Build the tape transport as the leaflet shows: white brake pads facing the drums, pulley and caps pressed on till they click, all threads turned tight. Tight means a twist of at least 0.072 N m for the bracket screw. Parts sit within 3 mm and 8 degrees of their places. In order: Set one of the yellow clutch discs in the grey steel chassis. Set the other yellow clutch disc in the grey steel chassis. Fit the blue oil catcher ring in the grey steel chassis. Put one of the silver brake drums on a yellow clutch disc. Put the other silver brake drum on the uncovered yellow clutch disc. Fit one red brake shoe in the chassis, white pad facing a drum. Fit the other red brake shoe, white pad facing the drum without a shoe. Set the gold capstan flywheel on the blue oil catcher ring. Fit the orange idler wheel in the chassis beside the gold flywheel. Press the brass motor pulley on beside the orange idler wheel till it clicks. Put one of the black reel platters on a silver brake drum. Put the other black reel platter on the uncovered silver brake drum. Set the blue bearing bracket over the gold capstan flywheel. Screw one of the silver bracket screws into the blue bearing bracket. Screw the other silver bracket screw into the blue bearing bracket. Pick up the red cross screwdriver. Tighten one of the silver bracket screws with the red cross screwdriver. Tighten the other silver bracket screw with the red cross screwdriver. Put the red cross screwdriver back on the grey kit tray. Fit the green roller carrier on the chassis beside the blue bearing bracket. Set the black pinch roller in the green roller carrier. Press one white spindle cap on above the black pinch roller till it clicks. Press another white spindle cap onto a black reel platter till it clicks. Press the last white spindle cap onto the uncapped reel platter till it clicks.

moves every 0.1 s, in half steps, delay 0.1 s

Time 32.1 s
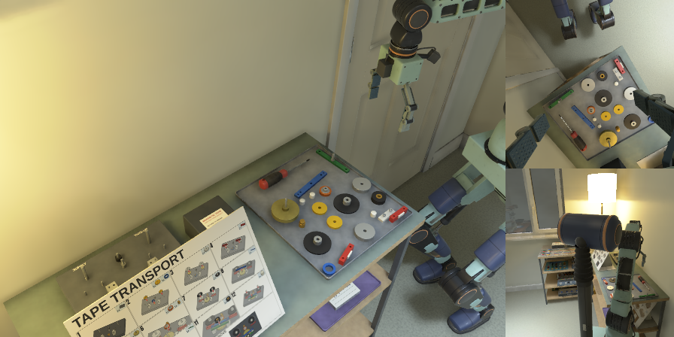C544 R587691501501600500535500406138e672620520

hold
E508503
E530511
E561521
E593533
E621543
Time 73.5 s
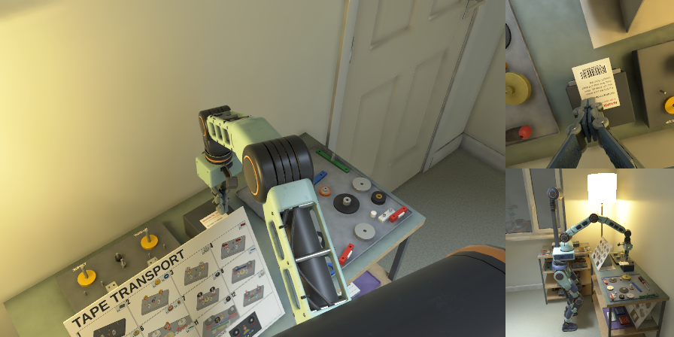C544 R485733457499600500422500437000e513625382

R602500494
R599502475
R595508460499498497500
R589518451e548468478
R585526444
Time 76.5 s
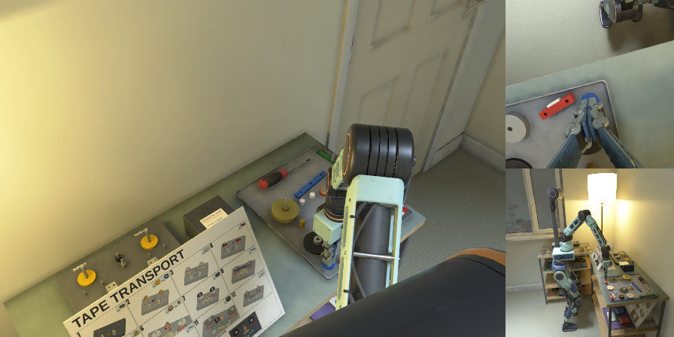C544 R548755432500600500423500436000e544616378

R501508518
R499504511
R500498504500500500538
R499488502
R498478499
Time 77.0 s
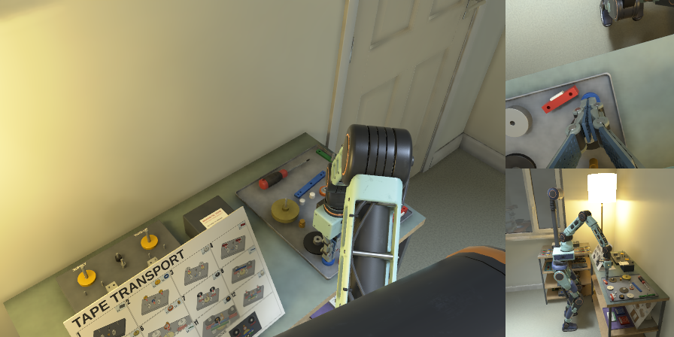C544 R548754435500600499423500436008e544617378

R499476497
R499480497
R501488498
hold
R500500500
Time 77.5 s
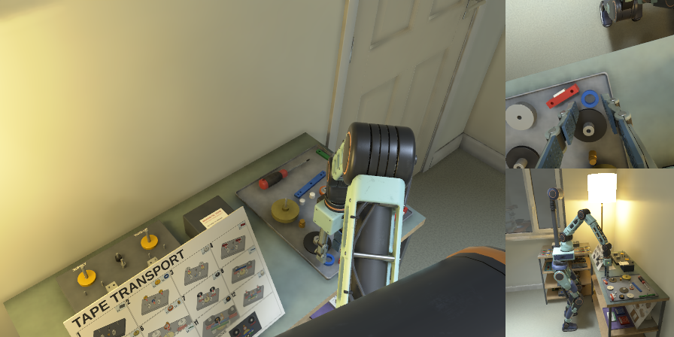C544 R548750434500600500423500436044e544614376

hold
R500502500
R500508500
R499516497
R499524497
R500526500
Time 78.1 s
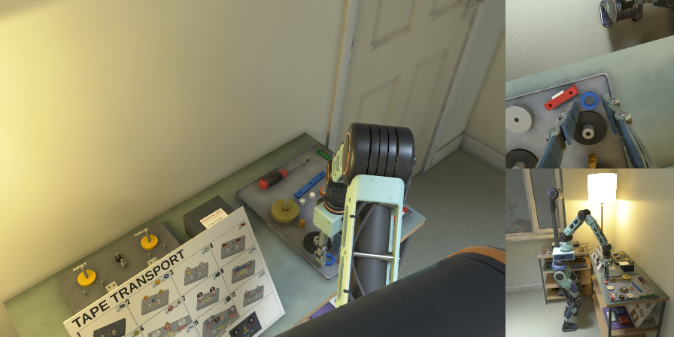C544 R548753434500600499423500436044e544616378

R502520501
R500512500
R500506500
hold
hold
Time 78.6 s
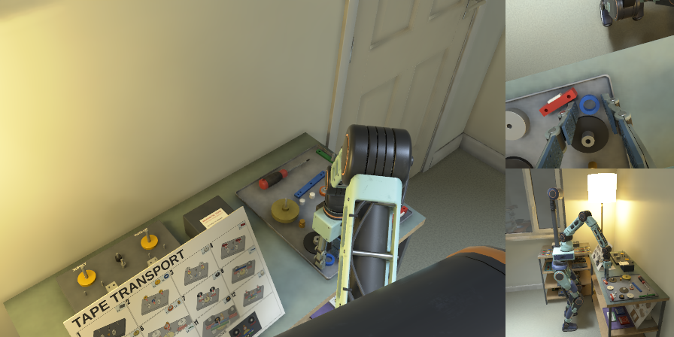C544 R548756434500600500423500436044e544618379

R500500500502500501485
hold
R500500500500500500500
hold
hold
R500500500500500500494
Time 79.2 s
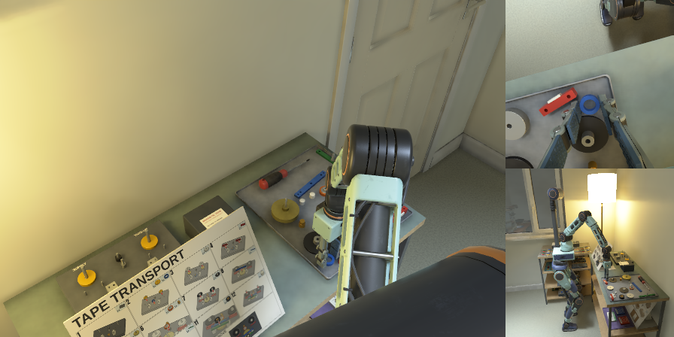C544 R548756434500600500423500436033e544618379

hold
hold
R500486500
R497470503
R477456512500504500500
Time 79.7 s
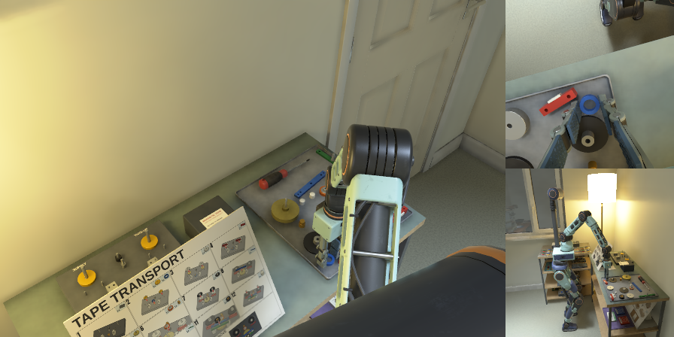C544 R548754434500600500423500436033e544616377

R453450525500510500500
R430450538500516500500
R416456545500518500500
R412462548500518500500
R411464549500520500500
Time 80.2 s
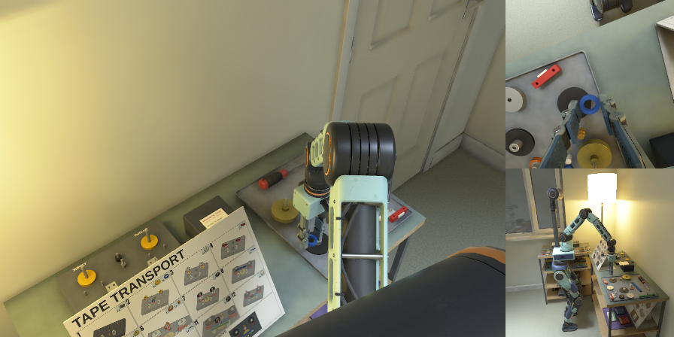C544 R531742443500600500416500446033e532614376

R409466549500520500500
R408468548500518500500
R404472546502518501500
R402480541501520503500
R400490527501520503500
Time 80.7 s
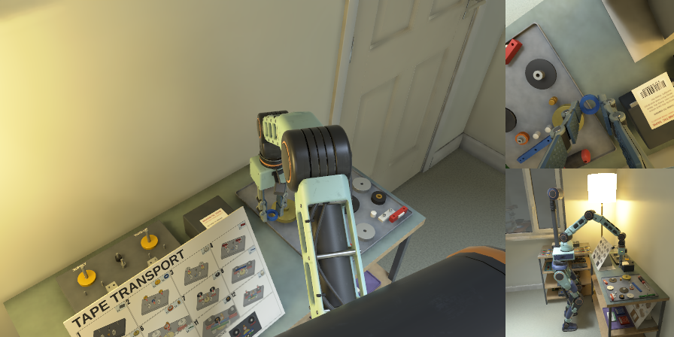C544 R506733455500600500407500463033e518621380

R397496512502518501500
R395498494500518500500
R396500477500520500500
R400500459502520501500
R407500444502518501500
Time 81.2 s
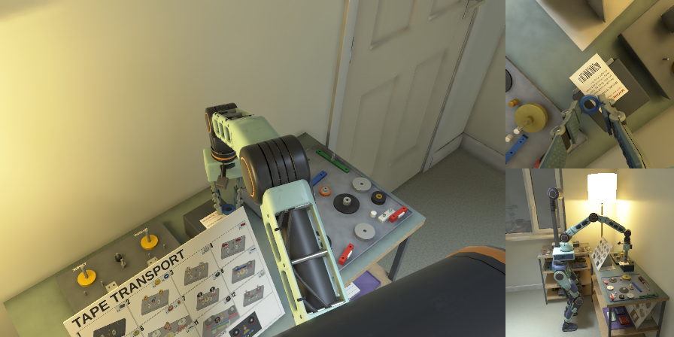C544 R477732454500600500402500481033e503624378

R413500436499518502500
R415500435499518502500
R415500432499518502500
R416500429500520500500
R420504430498520499500
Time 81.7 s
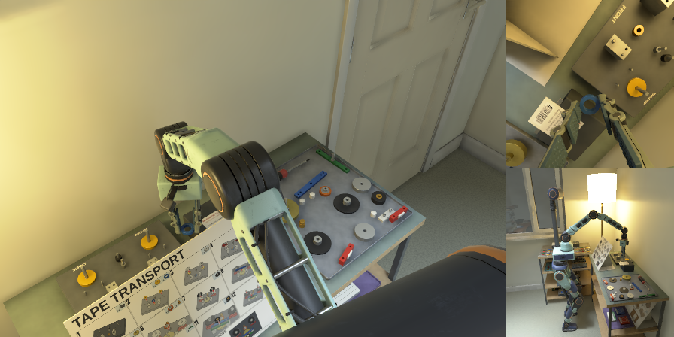C544 R453732436500600501400500498033e491620367

R417504431497518501500
R416506429499518502500
R421510433500518500500
R435530446500518500500
R453550463499516502500
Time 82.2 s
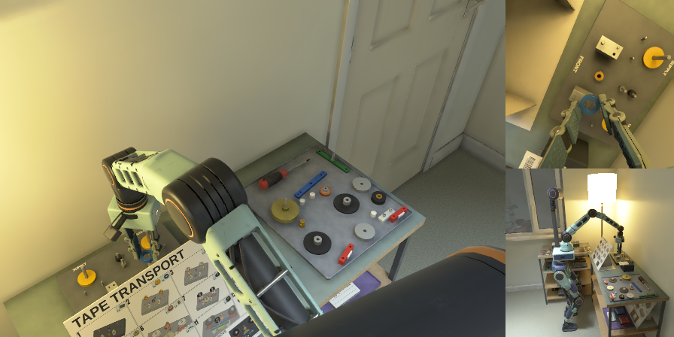C544 R432734417500600500401500516033e479621358

R474550479
R489536491500502500500
R497518497
R500506500
hold
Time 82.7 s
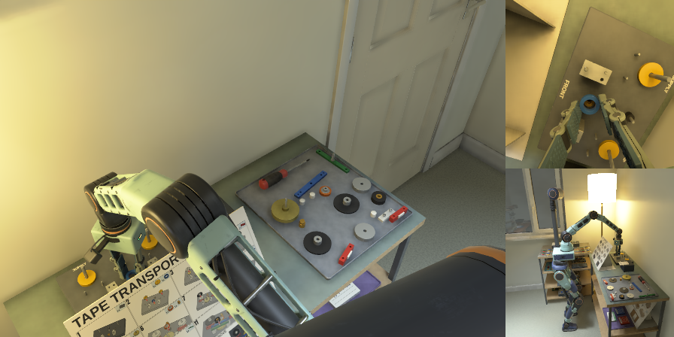C544 R427744413501600500402501522033e476626358

hold
R500506500
R502512501
R502514501
R500510500
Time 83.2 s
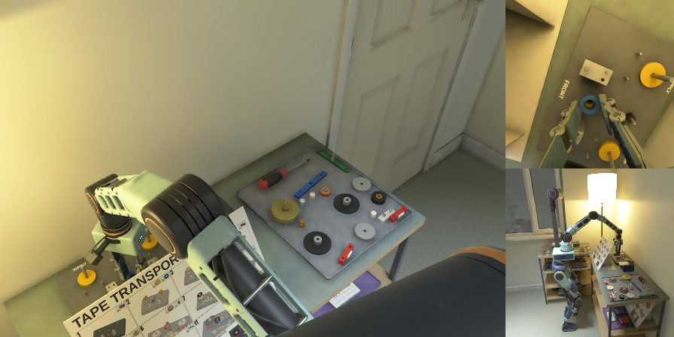C544 R427746413501600500402501522033e475627359

R500506500
hold
hold
hold
R500504500
R498508499
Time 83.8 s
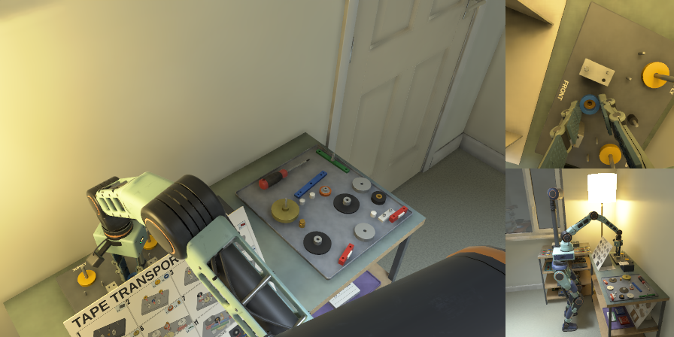C544 R427747413500600500402500522033e475627359

R498510499
R500508500499500502510
R500506500499500502509
hold
hold
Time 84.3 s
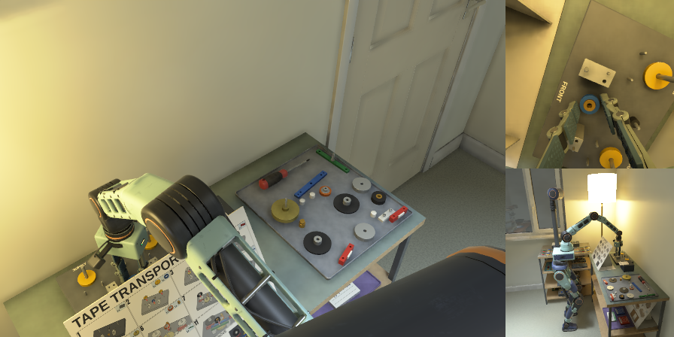C544 R427749413500600500402500522042e475628359

hold
hold
R502482501
R502460501500500500524
R508436506500498500500
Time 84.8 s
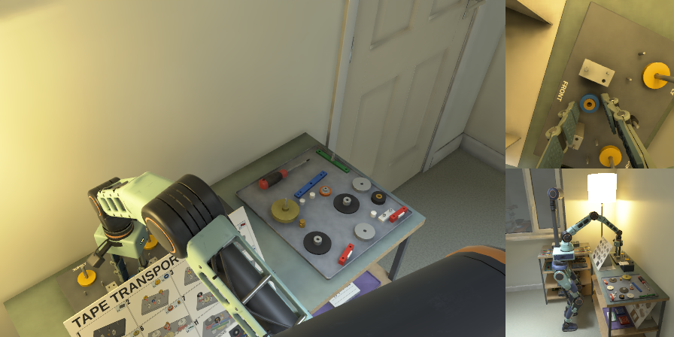C544 R427745413500600500402500522043e476626359

R519424515501494498500
R546442539501488498500
R570474559500484500500
R581494568500484500500
R582496571500484500500
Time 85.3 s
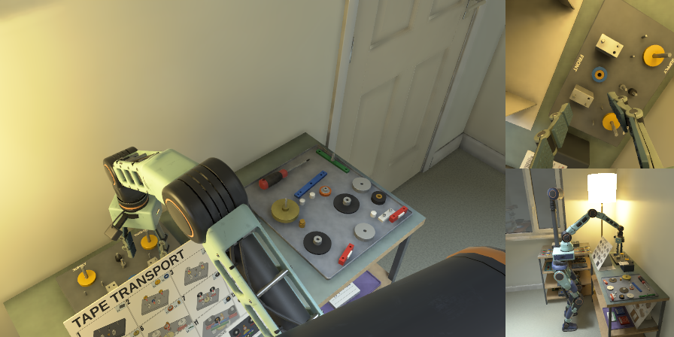C544 R441733424500600500401500511066e486619362

R582498571500484500500
R582500571500484500500
R582500566500484500500
R582498566501484498500
R582500566501484498500
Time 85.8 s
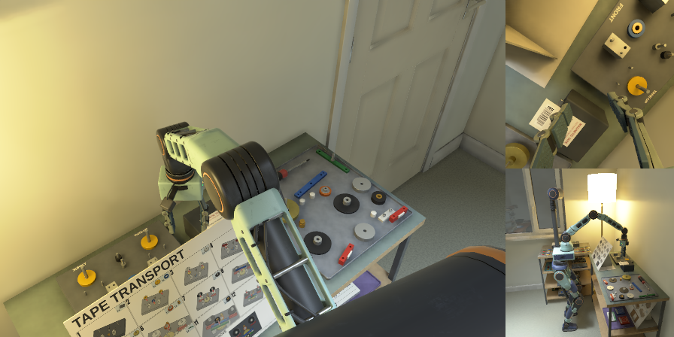C544 R463732443500600500400500495066e497622373

R585500563500484500500
R590502554500484500500
R594500545501484498500
R598500532501484498500
R604500519500484500500
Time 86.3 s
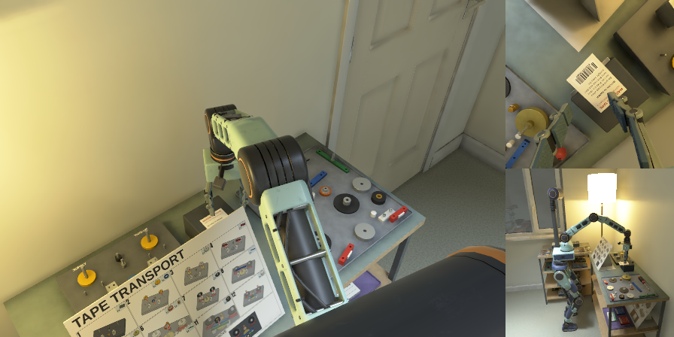C544 R488733458500600500402500480066e509625381

R605500506500484500500
R605502497501484498500
R603508497501484498500
R604516495500484500500
R605520496500484500500
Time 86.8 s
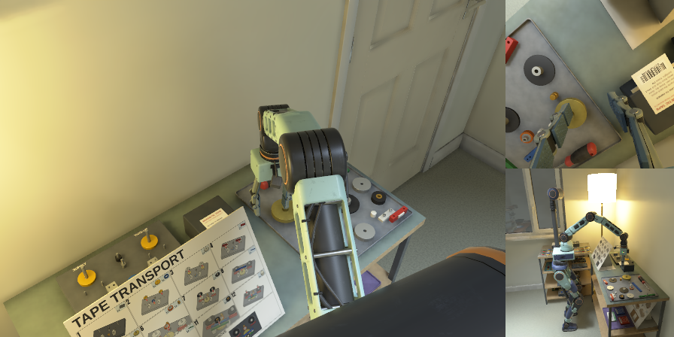C544 R517735458500600500407500464066e525621382

R604522495501484498500
R601522496501484498500
R601524496500484500500
R604524495500484500500
R604524495501484498500
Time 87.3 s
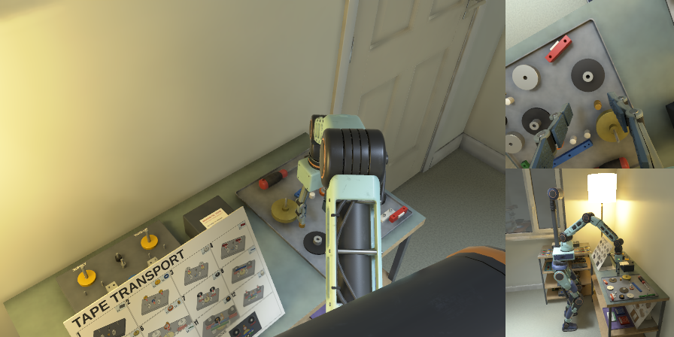C544 R545741457499600500413499450066e540623383

R604524495501484498500
R601526496498484499500
R594524497498484499500
R579522496501486498500
R556520497
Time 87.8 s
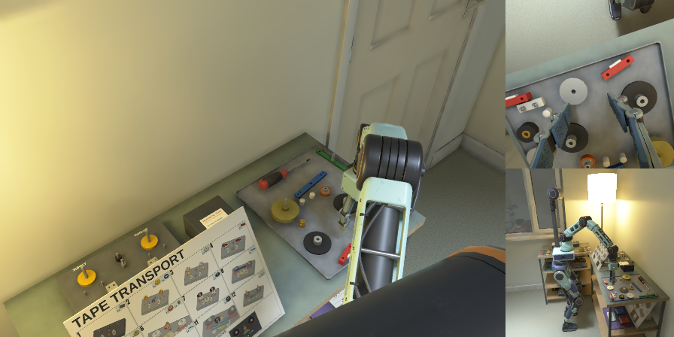C544 R571747456500600500422500438066e554629385

R532518497500498500500
R513510500
R504502500
hold
hold
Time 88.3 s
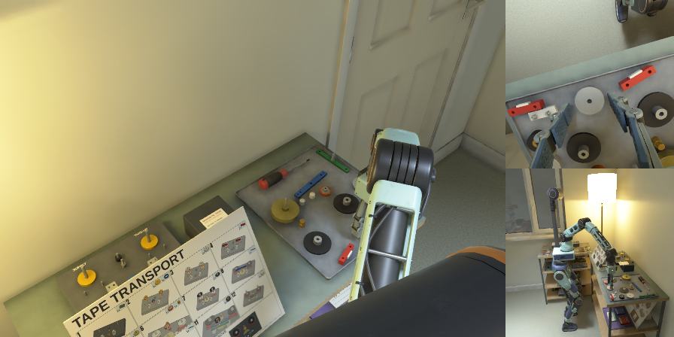C544 R575750456500600500422499437066e557631385

R499516502
R499530502
R500532500
R500522500
hold
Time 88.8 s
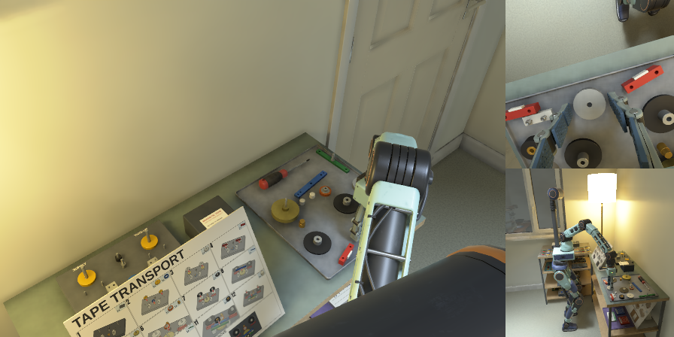C544 R575756456500600499422499437066e557634387

R499502502
R500500500501500498484
hold
R500500500500500500500
hold
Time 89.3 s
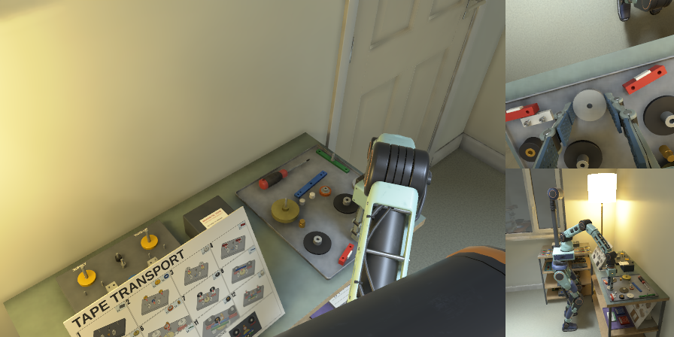C544 R575756456500600500422500437055e557634387

hold
R500500500500500500494
hold
hold
R500486500
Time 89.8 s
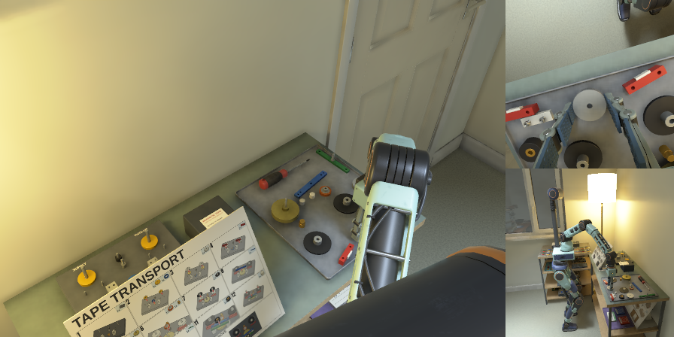C544 R575756456500600500422500437054e557634387

R494470499
R466460502
R433458502
R408460504
R399466504
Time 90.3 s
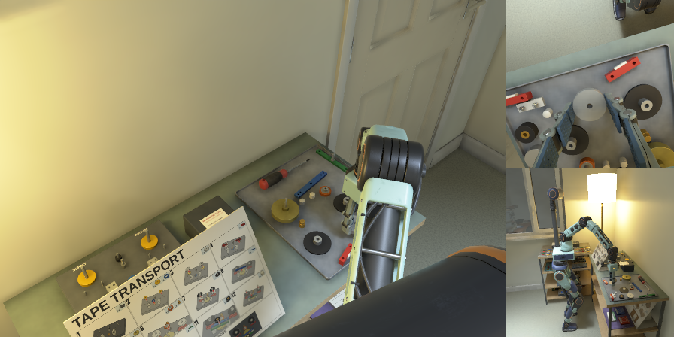C544 R563746457501600500422501437054e550627385

R395470504
R395474504
R394472506
R395472504
R395472504
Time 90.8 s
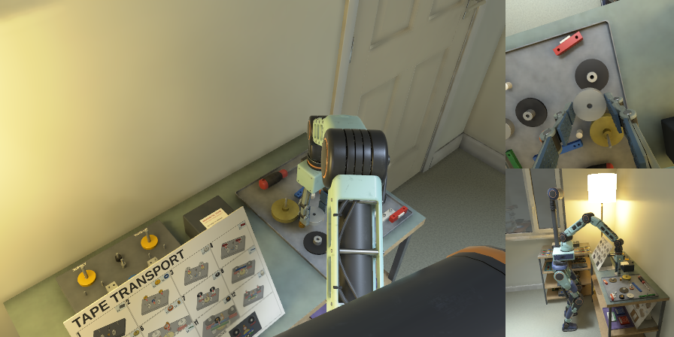C544 R534739457501600500422501437054e534622383

R394472506
R392474505
R393478504
R393484504501500503500
R391490503
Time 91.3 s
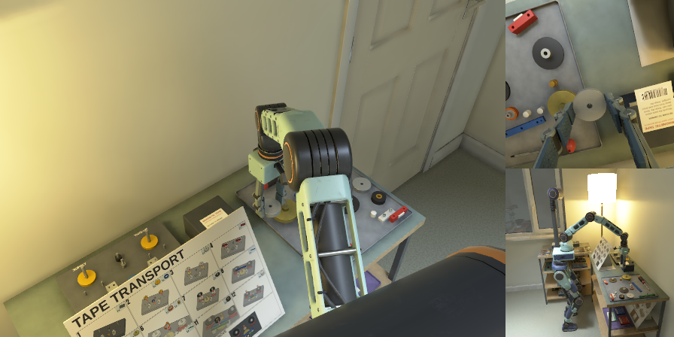C544 R504732458500600500422500437054e521622382

R390494496
R391498488
R394500476
R397500466
R398498460
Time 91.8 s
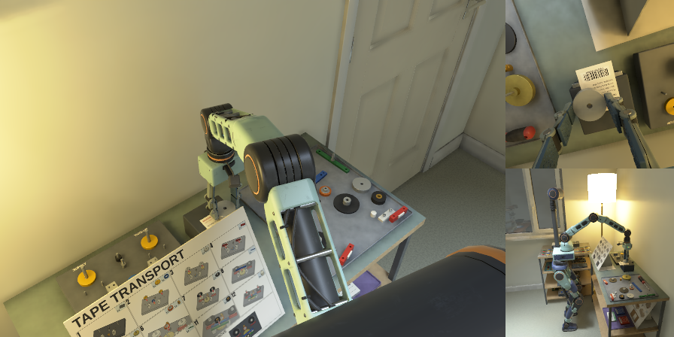C544 R475732453500600500422500437054e506625380

R401498457
R402498455
R401498452
R401500452
R403500453
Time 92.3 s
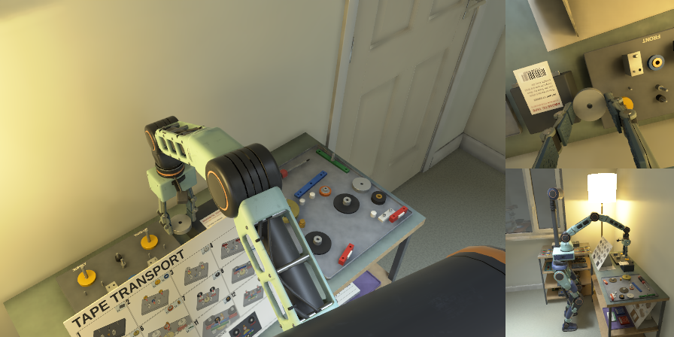C544 R448731440500600500422501437054e493626374

R401500452499500502500
R401498452
R401498452
R403500453
R403500453
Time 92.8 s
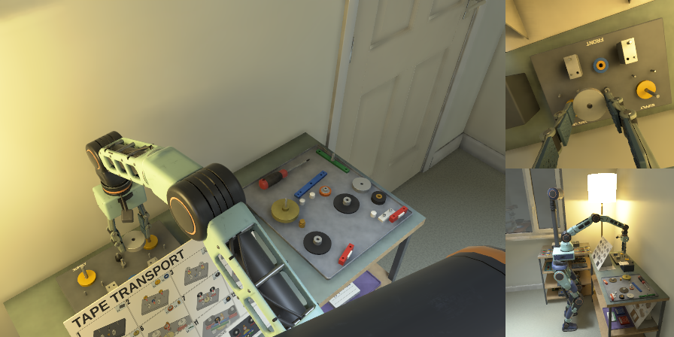C544 R421731427500600500422500437054e479633368

R403500453
R410502456
R421506461
R444510474
R465512484
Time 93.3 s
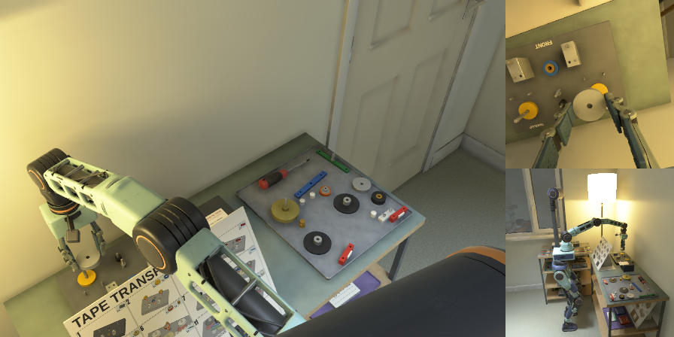C544 R399733416500600500422500437054e467646363

R484508492
hold
hold
hold
R502506501
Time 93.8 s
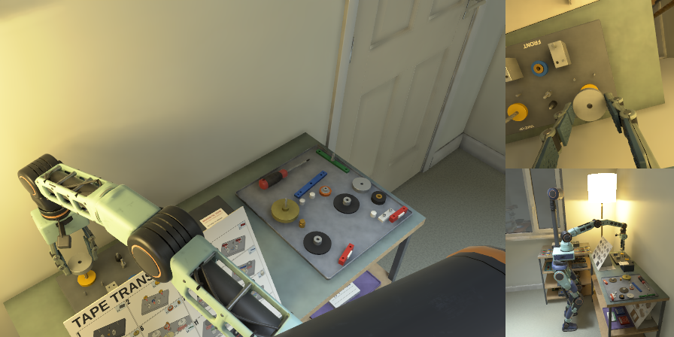C544 R397734415500600500422500437054e466648363

R502510501
R500512500
R500510500
R500506500
hold
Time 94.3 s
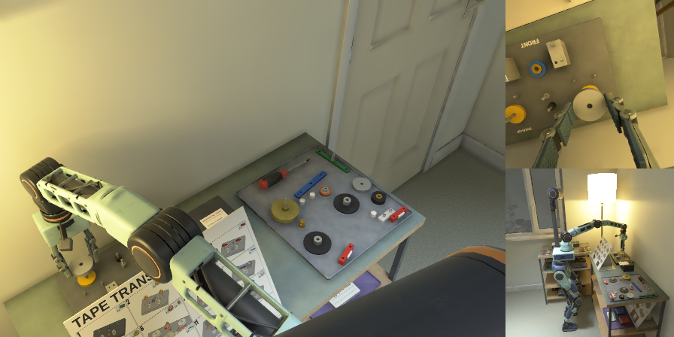C544 R397736415500600500422500437054e466649363

hold
R500512500
R500524500
R500536500
R500540500
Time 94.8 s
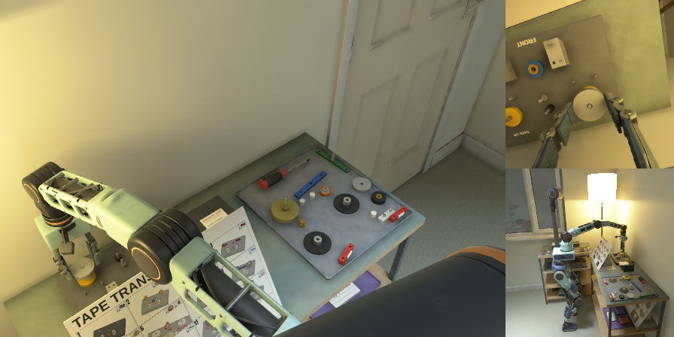C544 R397741415500600500422500437054e465651363

R500534500
R500524500500500500510
hold
R500502500
hold
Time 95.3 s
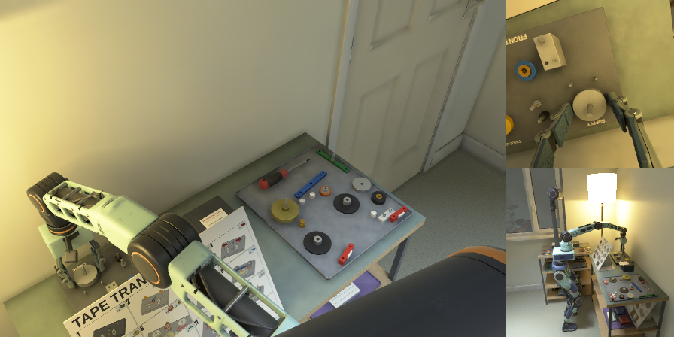C544 R397746415500600500422500437065e465654364

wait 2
R500480500
R504460502500500500496
R522442510500504500500
R544440520500510500500
R570456534500516500500
